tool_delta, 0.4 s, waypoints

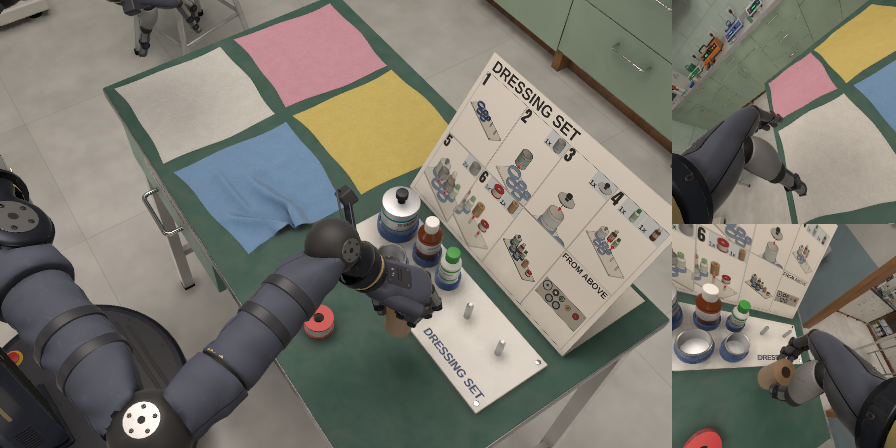R 97 954 519, -1 100 0, 100 1 0, 36, tips 15 19 125, 24 69 125, 6 71 126, -10 43 56, -22 42 51. L -326 917 1093, 0 100 0, -79 0 -61, 96, tips 15 12 123, 21 -106 124, 4 -106 125, -13 -107 122, -28 -104 102. Base. Camera 1895, 0 82 58, 100 0 0

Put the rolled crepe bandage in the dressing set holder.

R546619507499499495485t501515497i499493498m500493498r500500500l500500500 L500500500 B500500500
